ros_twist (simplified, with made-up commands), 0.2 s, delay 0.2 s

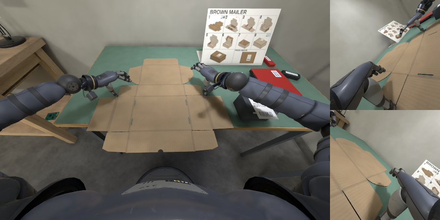R 607 -190 850, 38 18 -91, 82 39 42, 96, tips 16 -36 107, 21 130 107, 4 130 108, -13 131 105, -31 125 83. L 559 223 857, 31 -30 -90, -67 61 -43, 93, tips 12 8 124, 21 -98 127, 4 -102 125, -13 -102 121, -27 -99 105. Base. Head 0 55. Camera 121 0 1272, 57 0 -82, 0 -100 0

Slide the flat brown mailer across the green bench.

right_twist: {linear: {x: -0.094, y: 0.006, z: -0.006}, angular: {x: -0.04, y: 0.11, z: 0.10}}
right_gripper: {position: 0.096}
right_thumb: {thumb_x: -0.007, thumb_y: -0.001, thumb_z: -0.002}
right_index: {index_x: 0.000, index_y: 0.000, index_z: 0.000}
right_middle: {middle_x: 0.000, middle_y: 0.000, middle_z: 0.000}
right_ring: {ring_x: 0.000, ring_y: 0.000, ring_z: 0.000}
right_little: {little_x: 0.000, little_y: 0.000, little_z: 0.000}
left_twist: {linear: {x: -0.091, y: -0.010, z: 0.012}, angular: {x: -0.09, y: -0.10, z: -0.44}}
left_gripper: {position: 0.096}
left_thumb: {thumb_x: 0.006, thumb_y: -0.008, thumb_z: 0.004}
left_index: {index_x: 0.000, index_y: 0.000, index_z: 0.000}
left_middle: {middle_x: 0.000, middle_y: 0.000, middle_z: 0.000}
left_ring: {ring_x: 0.000, ring_y: 0.000, ring_z: 0.000}
left_little: {little_x: 0.000, little_y: 0.000, little_z: 0.000}
cmd_vel: {linear: {x: 0.000, y: 0.000}, angular: {z: 0.00}}
head: {pan: 0.00, tilt: 0.00}
